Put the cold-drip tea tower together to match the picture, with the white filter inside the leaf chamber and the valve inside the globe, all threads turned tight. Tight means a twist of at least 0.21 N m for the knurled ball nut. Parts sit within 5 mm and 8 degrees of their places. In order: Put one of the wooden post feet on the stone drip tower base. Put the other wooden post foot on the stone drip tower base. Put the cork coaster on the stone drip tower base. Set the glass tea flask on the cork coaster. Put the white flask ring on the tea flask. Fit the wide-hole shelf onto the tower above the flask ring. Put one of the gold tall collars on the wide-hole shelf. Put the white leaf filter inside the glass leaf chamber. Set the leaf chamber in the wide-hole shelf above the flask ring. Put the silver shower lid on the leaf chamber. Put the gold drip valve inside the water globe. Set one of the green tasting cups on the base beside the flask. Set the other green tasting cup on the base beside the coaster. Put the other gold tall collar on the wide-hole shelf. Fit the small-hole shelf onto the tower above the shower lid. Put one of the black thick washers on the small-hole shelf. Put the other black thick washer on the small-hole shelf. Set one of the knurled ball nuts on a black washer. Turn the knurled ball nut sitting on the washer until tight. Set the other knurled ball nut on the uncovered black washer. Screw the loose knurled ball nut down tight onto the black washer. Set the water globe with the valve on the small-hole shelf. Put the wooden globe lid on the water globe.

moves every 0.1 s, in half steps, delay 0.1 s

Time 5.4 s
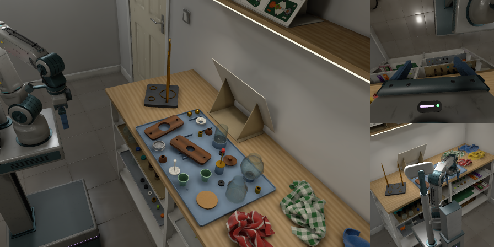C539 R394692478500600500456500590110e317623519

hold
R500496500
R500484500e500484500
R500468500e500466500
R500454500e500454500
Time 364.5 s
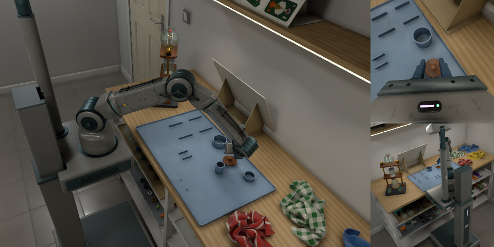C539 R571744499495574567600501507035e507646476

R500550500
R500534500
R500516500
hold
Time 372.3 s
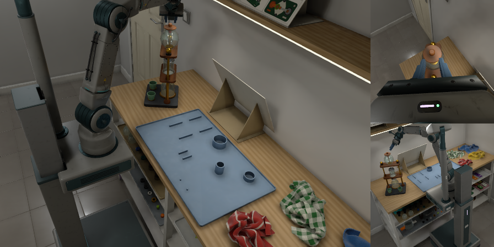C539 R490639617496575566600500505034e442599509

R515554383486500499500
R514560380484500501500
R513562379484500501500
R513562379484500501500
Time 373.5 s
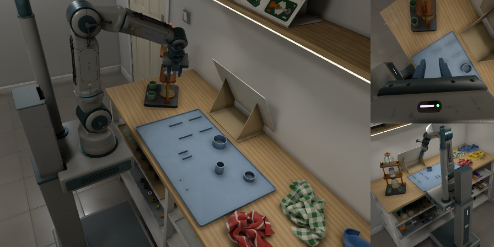C539 R499676543498592540600501505034e426593484

R508534433
R505520464496500499500
R503508487497500500500
hold
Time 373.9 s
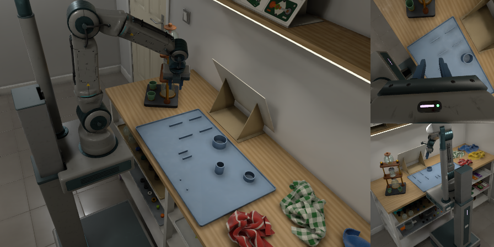C539 R501682531498594535600500505034e426593483

hold
hold
R500500500
hold
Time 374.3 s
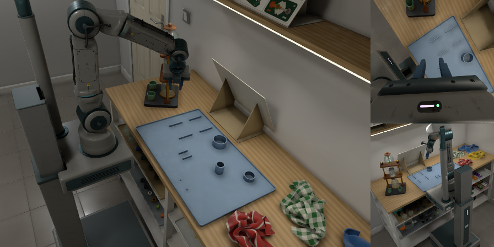C539 R501682531498594535600501505034e426593483

hold
hold
hold
hold
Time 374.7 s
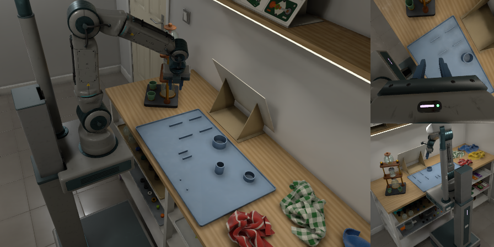C539 R501682531498594535600501505034e426593483

done
